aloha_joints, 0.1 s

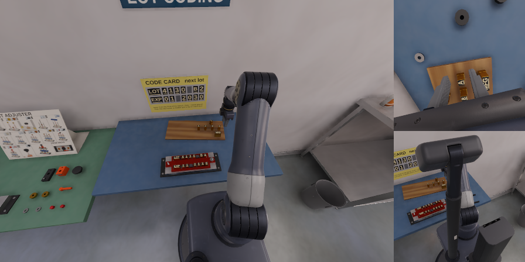R joints 11 51 69 1 61 79, 587 -102 84, -1 1 -100, -100 0 1, 38. Torso joints 542. Base. Head -6 50. Camera 18 145 713, 63 -7 -77, -11 -99 0
[0.194, 0.883, 1.210, 0.009, 1.061, 1.372, 0.34, 0.542, 0.000, 0.000, 0.000, -0.109, 0.879]

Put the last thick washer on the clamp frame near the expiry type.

[0.222, 1.022, 0.954, 0.006, 1.170, 1.347, 0.34, 0.542, 0.000, 0.000, 0.000, -0.109, 0.879]
